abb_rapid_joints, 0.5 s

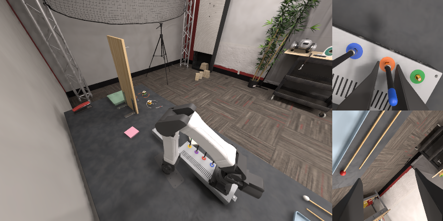R joints -9 -27 125 35 81 30, 363 -298 176, 74 4 -67, 37 81 46, 75. L joints 64 -4 127 56 107 -97, 252 115 63, 27 10 -96, 34 -94 -1, 24. Camera -112 70 656, 44 63 -64, 82 -57 0
T_ROB_R: MoveAbsJ [-8.9,-27.2,125.0,35.1,81.1,30.3], vmax, fine, tool0;
T_ROB_R: g_MoveTo 75.0;
T_ROB_L: MoveAbsJ [63.6,-4.2,126.6,56.2,106.5,-96.8], vmax, fine, tool0;
T_ROB_L: g_MoveTo 23.9;

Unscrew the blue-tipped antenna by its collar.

T_ROB_L: MoveAbsJ [63.4,-5.2,127.7,55.5,106.4,-100.6], vmax, fine, tool0;
